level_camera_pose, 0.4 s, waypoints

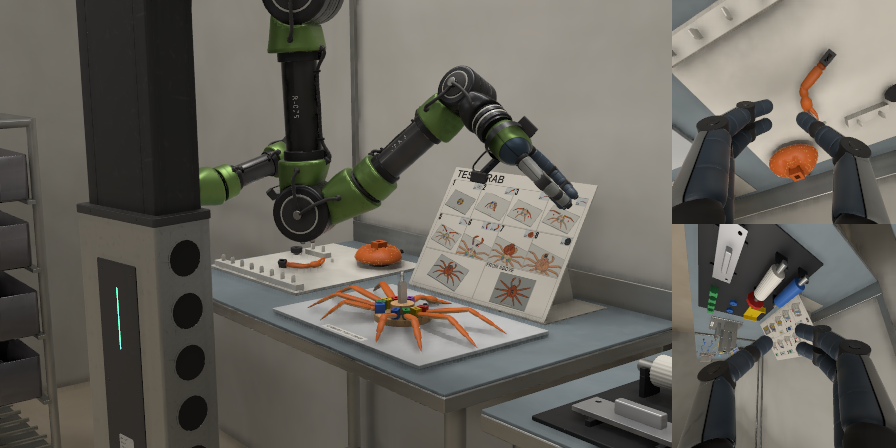R 346 239 1471, 68 70 -20, 26 3 97, 25, tips 0 -21 145, 12 20 147, -12 21 147. L -82 451 2295, 7 99 12, -13 -11 99, 26, tips 0 22 146, 12 -20 147, -12 -20 146. Base. Camera 1436, 0 18 98, 100 2 0
R587560618568570480526503597025t500500500i500500500m500500500 L480613824507599512487489599026t500500500i500500500m500500500 B500500500

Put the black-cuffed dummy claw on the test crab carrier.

R587560618568570479526504597025t500500499 L470619837494600497534505594025i500501500m500501500
